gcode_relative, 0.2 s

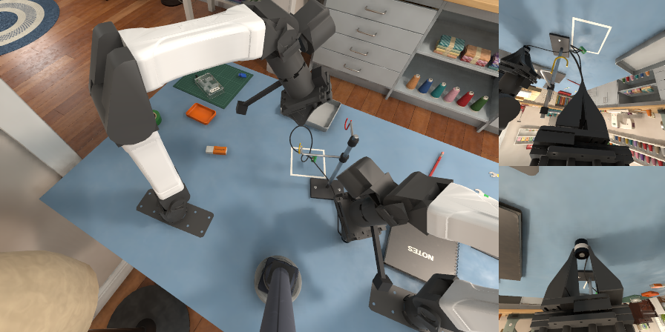R 159 -128 25, 21 15 -97, -57 82 0, 23. L 319 68 176, 14 -53 -84, 96 26 0, 0. Camera -97 26 631, 49 20 -85, 38 -93 0

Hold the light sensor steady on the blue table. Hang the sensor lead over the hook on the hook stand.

T1 G91 G1 X0.0 Y0.0 Z0.0 A0.0 B0.0 C0.0 S21.6
T2 G91 G1 X-6.4 Y1.0 Z-0.9 A0.1 B0.3 C0.4 S0.0
